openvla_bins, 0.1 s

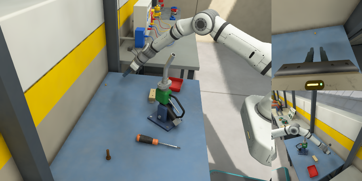R -65 -105 1329, -64 54 54, 24 -53 81, 21. Base. Camera 744, 0 -84 -55

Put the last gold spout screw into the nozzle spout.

119 135 133 128 125 129 49 128 128 128
